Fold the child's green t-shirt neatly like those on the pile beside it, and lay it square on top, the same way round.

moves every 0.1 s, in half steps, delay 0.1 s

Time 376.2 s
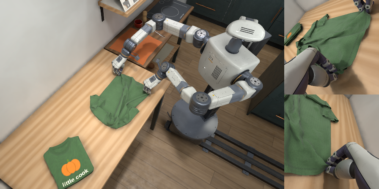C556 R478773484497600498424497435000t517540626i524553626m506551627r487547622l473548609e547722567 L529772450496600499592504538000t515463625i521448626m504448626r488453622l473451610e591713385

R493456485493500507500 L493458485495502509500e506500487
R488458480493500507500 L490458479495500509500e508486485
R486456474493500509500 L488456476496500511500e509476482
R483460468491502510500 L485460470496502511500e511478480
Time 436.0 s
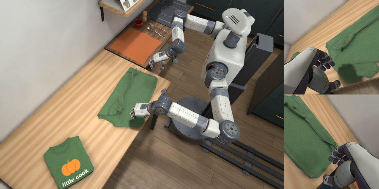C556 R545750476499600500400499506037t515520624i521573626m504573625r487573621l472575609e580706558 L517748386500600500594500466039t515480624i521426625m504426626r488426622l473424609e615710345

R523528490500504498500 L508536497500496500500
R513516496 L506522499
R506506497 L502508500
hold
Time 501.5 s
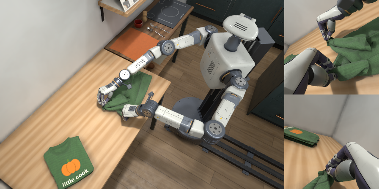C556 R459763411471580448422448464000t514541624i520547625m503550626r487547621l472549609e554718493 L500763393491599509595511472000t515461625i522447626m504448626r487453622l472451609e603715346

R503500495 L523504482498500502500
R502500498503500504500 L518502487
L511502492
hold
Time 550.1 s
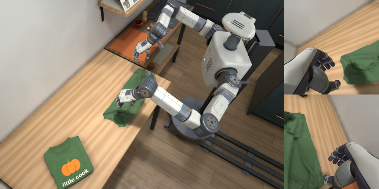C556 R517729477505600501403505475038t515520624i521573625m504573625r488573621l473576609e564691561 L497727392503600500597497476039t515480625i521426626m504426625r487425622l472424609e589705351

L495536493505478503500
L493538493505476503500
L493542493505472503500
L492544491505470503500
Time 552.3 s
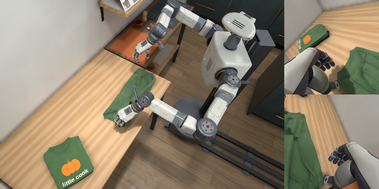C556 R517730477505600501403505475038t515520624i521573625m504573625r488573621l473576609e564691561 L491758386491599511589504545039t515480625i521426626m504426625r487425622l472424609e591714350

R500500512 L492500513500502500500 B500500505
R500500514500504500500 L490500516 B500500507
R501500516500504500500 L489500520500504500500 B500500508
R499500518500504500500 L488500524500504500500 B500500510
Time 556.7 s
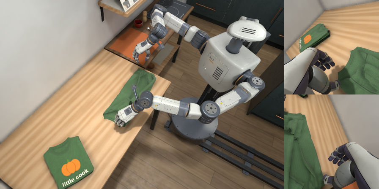C556 R517729476505600501403505475038t515520624i521573625m504573625r488573621l473576609e544702563 L492758385491599511589503545039t515480625i521426626m504426625r487425622l472424609e600714375

R499500506 L497500507 B500500503
L499500504
hold
L500500500
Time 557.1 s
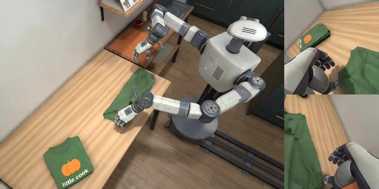C556 R517729476505600501404505474038t515520624i521573625m504573625r488573621l473576609e544702563 L492758386491599511589503546039t515480625i521426626m504426625r487425622l472424609e600714376

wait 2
R486504488500498500500t500499500i500501500m500501500r500501500l500501500
R472506476498496500500
R462510468498494500500
R458512465498494500500
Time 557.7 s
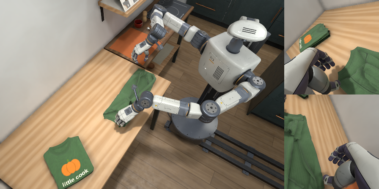C556 R514730474505600501404505473039t515520624i521574625m504574625r488574621l473577609e542702561 L492758386491599511589503546039t515480625i521426626m504426625r487425622l472424609e600714376

R453512461496492501500
R450512458496492501500
R447514452496492503500
R443516449496492503500
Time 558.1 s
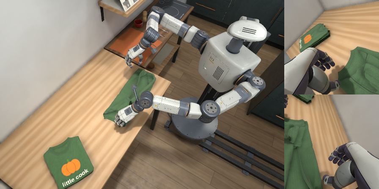C556 R503733465505600499406504467039t515519624i521574625m504574625r488574621l473577609e537702553 L492758386491599511589503546039t515480625i521426626m504426625r487425622l472424609e600714376

R440518445496490503500
R441520441496490501500e480498453
R443522439494490501500
R443522437494490503500
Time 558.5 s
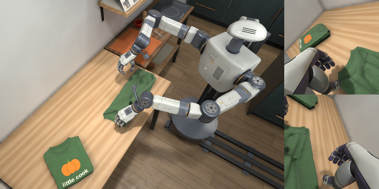C556 R493736455504600497408503461039t515519624i521574625m504574625r488574621l473577609e534703545 L492758386491599511589503546039t515480625i521426626m504426625r487425622l472424609e600714376

R444524432494490503500
R448526430494490503500
R452528429494490501500
R456530428494490501500
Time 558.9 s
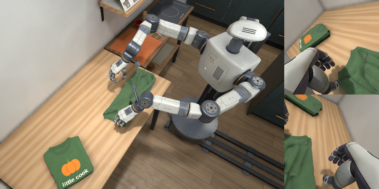C556 R481741441504600494411501455039t515519624i521574625m504574625r488574621l473577609e530704533 L492758386491599511589503546039t515480625i521426626m504426625r487425622l472424609e600714376

R460532428494490503500
R466532429496490503500
R470532428496490503500
R472532432496490503500
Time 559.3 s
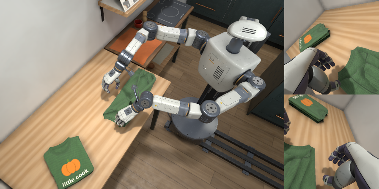C556 R471748425504600491415499447039t515519624i521574625m504574625r488574621l473577609e527709514 L492758386491599511589503546039t515480625i521426626m504426625r487425622l472424609e600714376

R475530435496492501500
R478530439496492501500
R481526444496492503500
R484526450496494503500
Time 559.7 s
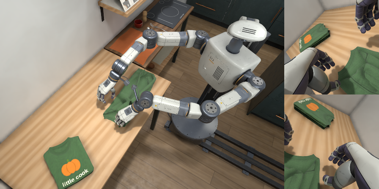C556 R467754413504599490418497443039t515519624i521574625m504574625r488574621l473577609e528712503 L492758386491599511589503546039t515480625i521426626m504426625r487425622l472424609e600714376

R485520456496494503500
R488518464
R492512477498498500500
hold
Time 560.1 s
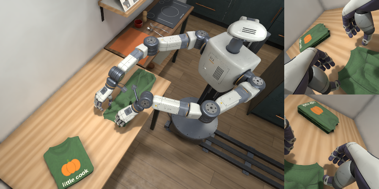C556 R463759404503599488421495439039t515519624i521574625m504574625r488574621l473577609e530715491 L492758386491599511589503546039t515480625i521426626m504426625r487425622l472424609e600714376

hold
hold
hold
R500508500 L500510500
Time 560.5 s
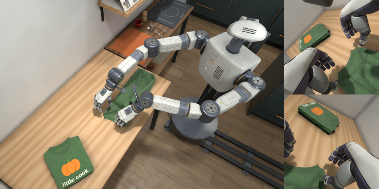C556 R463759402503599487421495439039t515519624i521574625m504574625r488574621l473577609e531715489 L492758386491599511589503546039t515480625i521426626m504426625r487425622l472424609e600715376

R500516500 L500520500
R498526500 L500528500
R498530498 L500532500
R500534498 L498536500
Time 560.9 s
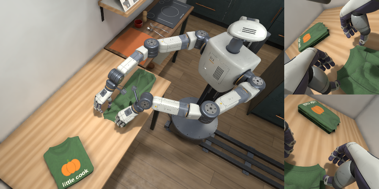C556 R463763402503599487421495439039t515519624i521574625m504574625r488574621l473577609e531717489 L492762386491599511589503546039t515480625i521426626m504426625r487425622l472424609e600717376

R500534500 L498538500
R498534500 L500536502
R498532500 L500534502500502500500
R500526498 L500528500
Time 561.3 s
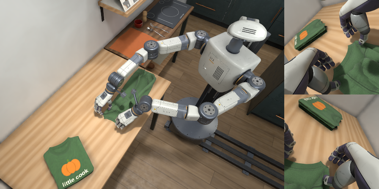C556 R463769402503599487421495439039t515519624i521574625m504574625r488574621l473577609e531720489 L491769386491599511589503546039t515480625i521426626m504426625r487425622l472424609e600720376

R500522500 L500524500
R498514500 L500514500
hold
hold
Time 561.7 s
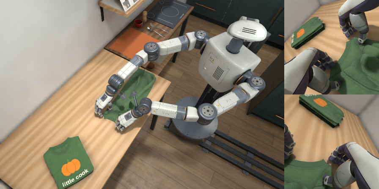C556 R462774402503599487421495439039t515519624i521574625m504574625r488574621l473577609e531722488 L491774386491599511589503545039t515480625i521426626m504426625r487425622l472424609e600723377

R502498500
hold
hold
hold
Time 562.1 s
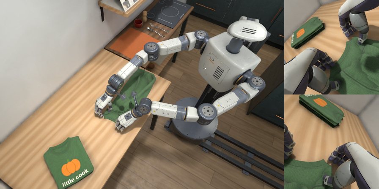C556 R463774402503599487421495439039t515519624i521574625m504574625r488574621l473577609e531722488 L491774386491599511589503545039t515480625i521426626m504426625r487425622l472424609e600723377

R500504500 L498504500
R500510500 L498508502
R500514498 L498512502
R500512498 L498514502
R502510498 L500512500
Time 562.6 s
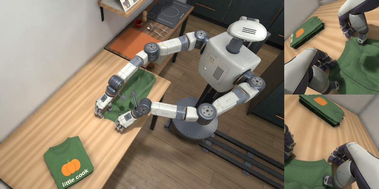C556 R463775402503599487421495439039t515519624i521574625m504574625r488574621l473577609e532723487 L491775386491599511589504545039t515480625i521426626m504426625r487425622l472424609e600724378

R502512498 L500512500
L498512500t500501500
hold
hold
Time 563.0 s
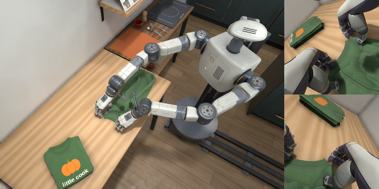C556 R463775402503599487421495439039t514520624i521574625m504574625r488574621l473577609e532723487 L491776386491599511589503545039t514480624i521426626m504426625r487425622l472424609e600724378

hold
Lt501502500
L498510498
hold
hold
Rt501498501
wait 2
Rt501505500i500495500m500495500r500496500l500494500 Lt500497501i500507500m500505500r500506500l500505500
R500512498 L498510500t500496501
Rt501506500i500495500m500495500r500496500l500494500 Li500507500m500505500r500506500l500505500
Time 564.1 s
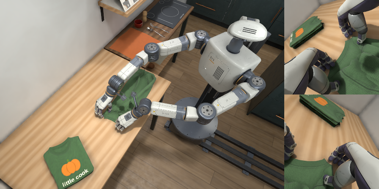C556 R463775402503599487421495439035t515521625i521571625m504572625r488572621l472574609e532723487 L491775386491599511589503545036t515480624i521430626m504428625r487428622l472426609e600724378

Rt500505500i500495500m500495500r500496500l500495500 Lt501494500i500507500m500505500r500506500l500505500
Rt500505500i500495500m500495500r500496500l500495500 Lt501494500i500507500m500505500r500506500l500505500
Rt500506500i500495500m500495500r500496500l500495500 Lt501493500i500507500m500505500r500506500l500505500
Rt500506500i500495500m500495500r500496500l500495500 Lt500493500i500507500m500506500r500506500l500505500
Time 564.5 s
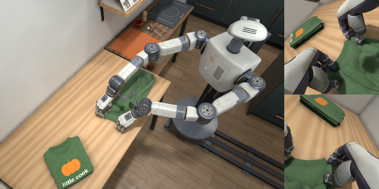C556 R463775402503599487421495439026t515525625i521566625m504566625r488568621l472568609e532723487 L491775387491599511589503545026t515476625i521437626m504434626r487435622l472432609e600724378

Rt500507500i500495500m500495500r500496500l500495500 Lt500493500i500507500m500506500r500506500l500505500
Rt500507499i500494500m500495500r500496500l500495500 Lt500493499i500508499m500506499r500506499l500505500
Rt500508499i500494500m500495500r500496500l500495500 Lt500492499i500508499m500506500r500506499l500505500
Rt500507499i500494500m500495500r500496500l500495500 Lt500493500i500507499m500505500r500506500l500505500
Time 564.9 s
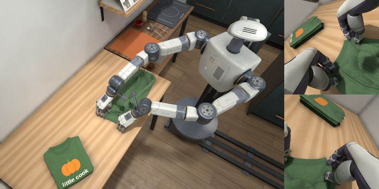C556 R463775402503599487421495439015t515530625i521560626m504560625r488563621l472561609e532723487 L491775387491599511589503545012t515470625i521446626m504441625r487442622l472438609e600724378

R498512498i500494500m500494500r500496500l500495500 Lt500494500i500505499m500505500l500505500
Rt500505500i500493500m500494500r500496500l500495500 L497512496t500494500m500506500r500505500l501505500
Rt500506500i500493499m500494500r500496500l501495500 Lt500498499m500506500r500506500l501505500
Ri500493498m500494499r500496500l501495500 Lm500506499l500505500
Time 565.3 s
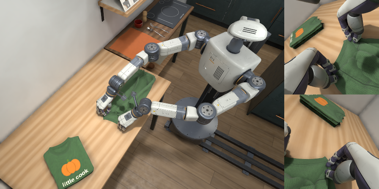C556 R463775402503599487421495439003t515535625i521552626m504553626r488557621l472554609e532723487 L491775387490599511589504545002t515466626i522451625m504447626r487449622l472445609e599724378

R496514499t500507498m500497498r500491500l500495500 Lt500490498i499503499m500502499l500505500
Rt501518493i499490496m501495497r500492500l500497500 L498512498t501478493i498509496m501504497
Rt503528488i498486494m501493497 Lt503468488i498514494m501506496
R498512498t503530486i497484492m501492497 Lt504466484i498517492m501508495
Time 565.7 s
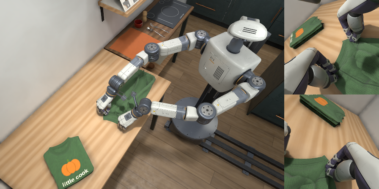C556 R463775402503599487421495439000t515540624i522547625m504548624r488548622l472549609e532724487 L491775387490599511589504545000t515464625i520450625m504449625r487453622l472451609e599724378

Rm500494497 Li499518492
Rt505526487 Lt504468485
R500510498
R500512498 L498510498
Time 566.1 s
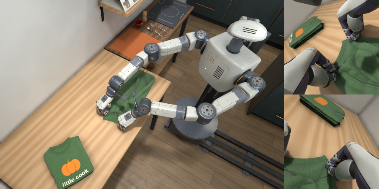C556 R463776402503599487421494439000t514545623i522548625m504547624r488547621l472549609e532724487 L491776387491599511589504545000t515461625i521450626m504450625r487453622l473451609e599724378

hold
R500512498
L496512499
R502512498
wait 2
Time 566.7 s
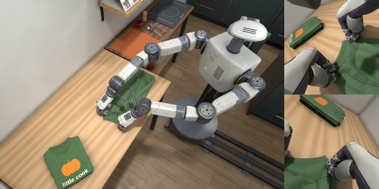C556 R463776402503599487421494439000t514545623i522548625m503547624r488547621l472549609e532724487 L491776387491599511589504545000t515461625i521450626m504450625r487453622l473451609e599724379

L496510499
R502512498
hold
R502514498t505524488
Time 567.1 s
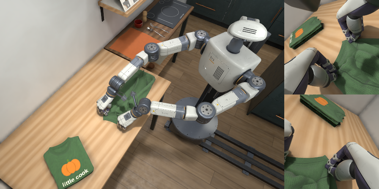C556 R463776402503599487421494439000t514545623i522548625m503547624r488547621l472549609e532724487 L490776387491599511589504545000t515461625i521450626m504450625r487453622l473451609e599724379

L496512499
hold
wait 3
R502504500 L498504502
R502496502 L501494504
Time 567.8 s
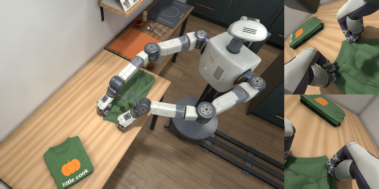C556 R464776402503599487421494439000t514545623i522548625m503547624r488547621l472549609e532724488 L490776387491599511589504545000t515461625i521450626m504450625r487453622l473451609e599724379

R503486506 L501484506
R506474509 L503474508
R506466511 L506468511
R506466509 L506466509
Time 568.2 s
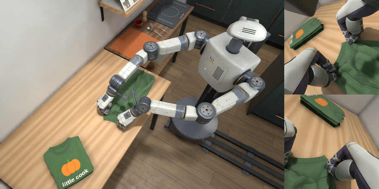C556 R464773402503599487421495439000t514546622i523548625m503547624r488547621l472549609e531722490 L491773388491599511589503545000t515461625i521450626m504450625r487453622l473451609e599723378

R505470507 L503468508
R505470507 L503470508
R503474508 L504474510
R503480508t503509496i498494497m501499499r500503500l500504500 L503478508
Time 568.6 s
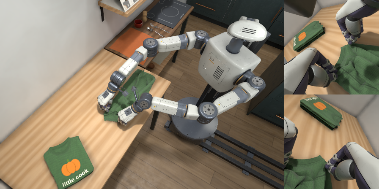C556 R465766404503599487421495439000t514546622i523548625m503547624r488547621l472549609e529718495 L492766390491599511589503545000t515461625i521450626m504450625r487453622l473451609e600719377

R503488504 L501488504
Rt503511496
Rt503516493i497488495m501496498
Rt502507497i498493497m500499499
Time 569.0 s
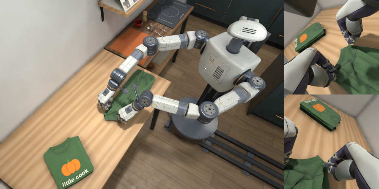C556 R466764405503599487421495439000t514546622i522551626m504548625r488550621l472553609e529717496 L492763391491599511589503545000t515461625i521450626m504450625r487453622l473451609e600718377

Rt501498500i499497499m499501500
R500502498t501495500i501500500m499504501r499503501l500502500
R500504498t500485502i501511502m499515503r500508501l499508501 L500502500
R501506496502498502500t500475502i501521501m499523502r500519501l500518501 L500504498
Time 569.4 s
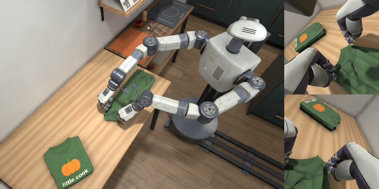C556 R466764405503599487421495439000t514543622i522552626m503551625r487552622l472554609e529717495 L492763391491599511589503545000t515461625i521450626m504450625r487453622l473451609e600718377

R501506494504498501500t500474501i500525500m500524500r500521500l500523500 L501506496
R501506492504498501500i499516500r500515499l501514500 L501508496
R501506492t501492500i499509499m501508499r500509499l501510499 L501508496
R499506494504500501500t501498500i499503499r500506499 L499506494
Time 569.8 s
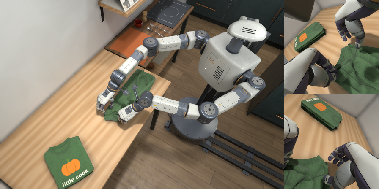C556 R466765404503599489422496438044t514517624i522576627m503576626r487572622l472575610e530717493 L492764390491599511589503545000t515461625i521450626m504450625r487453622l473451609e600719376

R499508496i500501499r500504500 L499506494
R501506494504498501500t500501500i500499499m501499499 L499508496
R501506496t500501500 L501508496
R499508496 L501508494
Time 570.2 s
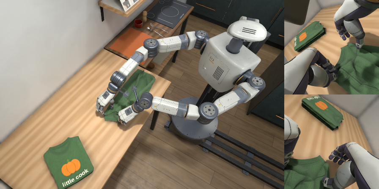C556 R466766403502600492422497438048t515515624i521578626m504578626r487578622l473580609e530718491 L492766389491599511589503545000t515461625i521450626m504450625r487453622l473451609e600720376

R498514498 L501506494
R500520498 L499506496
R500524500 L499506496
R500526500 L499506496
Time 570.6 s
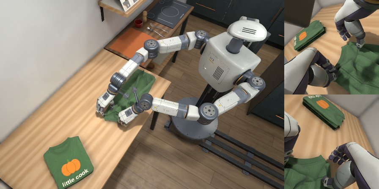C556 R466769402502600492422497437046t515516624i521577625m504577625r487578622l473580609e531719490 L492767388491599511589503545000t515461625i521450626m504450625r487453622l473451609e600721376

R500524500 L501506496
R502516500
R500508500
hold
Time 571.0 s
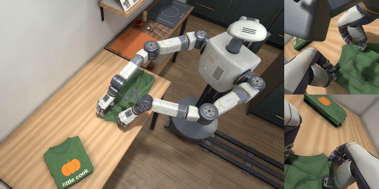C556 R466773402502600492422497437046t515516624i521577625m504577625r487578622l473580609e531721489 L492768387491599511589503545000t515461625i521450626m504450625r487453622l473451609e600721376

hold
hold
R500502500
R500508500
R502512500
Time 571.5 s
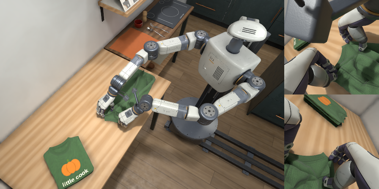C556 R466774402502600492422497437046t515516624i521577625m504577625r487578622l473580609e531721489 L492768388491599511589503545000t515461625i521450626m504450625r487453622l473451609e600721376

R502514500
R500512500
R500512500
hold
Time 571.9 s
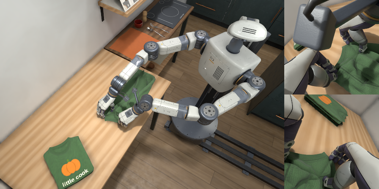C556 R466775402502600492422497437046t514516624i521577625m504577625r487578622l473580609e531722489 L492768388491599511589503545000t515461625i521450626m504450625r487453622l473451609e600721376

hold
Rt501499501
Rt502499501
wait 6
Rt501505500i500495500m500496500r500495500l500496500
R500510498
Ri500495500m500496500r500495500l500496500
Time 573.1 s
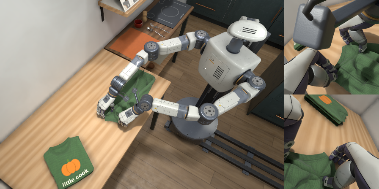C556 R466775402502600493422497437044t514517624i521576625m504576625r487577622l473579609e531722489 L492768388491599511589503545000t515461625i521450626m504450625r487453622l473451609e600721376

R498510498t501505500i500495500m500496500r500495500l500496500
Rt501505500i500495500m500496500r500495500l500496500
Ri500495500m500496500r500495500l500496500
Rt501506500i500495500m500496500r500495500l500495500
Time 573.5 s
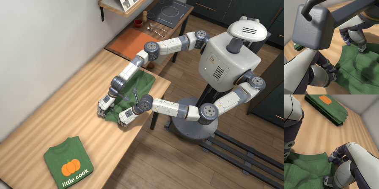C556 R466775402502600493422497437035t514519625i521568625m504570625r487569622l473573609e531722488 L492768388491599511589504545000t515461625i521450626m504450625r487453622l473451609e600721376

Rt501506499i500495500m500496500r500495500l500495500
Rt501507499i500495500m500496500r500495500l500495500
Rt500507500i500495500m500496500r500495500l500495500
Ri500495500m500496500r500495500l500495500
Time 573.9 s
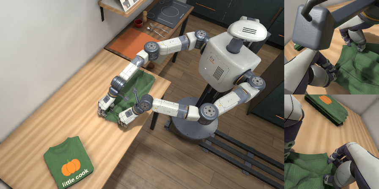C556 R466775402502600493422497437028t515522624i521563625m504566625r487564622l473567609e531722488 L492768388491599511589504545000t515461625i521450626m504450625r487453622l473451609e600721376

Rt500506500i500495500m500496500r500495500l500495500
Rt501501499i500495500m500496500r500495500l500495500
Ri500494500m500496500r500495500l500495500
Ri500494500m500495500r500495500l500494500
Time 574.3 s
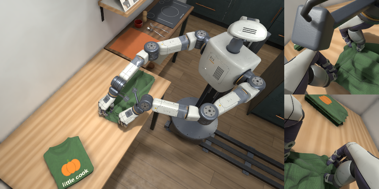C556 R466775402502600493422497437020t515524624i521556626m504561625r487557622l472560609e531722488 L492768388491599511589504545000t515461625i521450626m504450625r487453622l473451609e600721376

Ri500494499m500495500r500494500l500494500
R498510500i500494499m500495500r500494500l500494500
Ri500495499m500495500r500494500l500494500
Rm500495500
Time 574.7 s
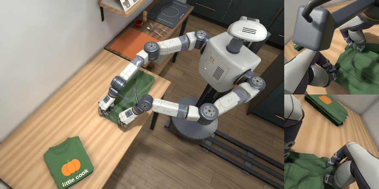C556 R466775402502600492422497437015t515523624i522550625m504556625r487551622l472554610e531722488 L492768388491599511589503545000t515461625i521450626m504450625r487453622l473451609e600721376

R498512500m500495500l501497500
Rm500495500
Rt500504500i499499499m500499499
Rt501515498i499493497m500497498
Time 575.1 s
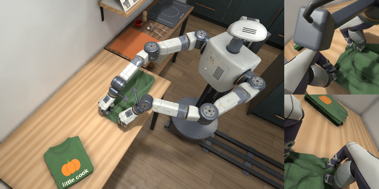C556 R466775402502600492422497437011t515523624i522547625m504550626r487547622l473549610e531722488 L492768388491599511589504545000t515461625i521450626m504450625r487453622l473451609e600721376

Rt502526494i498489495m500494497
Rt503532489i498486493m500492496
Rt503529489
R496510503t504529489m501492496
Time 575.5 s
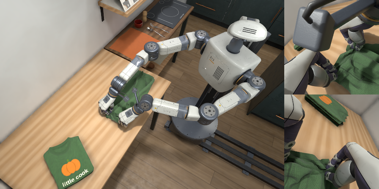C556 R466776402502600492422497437003t515529624i520546624m504548625r487547622l473549610e531722488 L492768388491599511589504545000t515461625i521450626m504450625r487453622l473451609e600721376

Rt503529489
Rt503530489
R498512500m500491496
hold
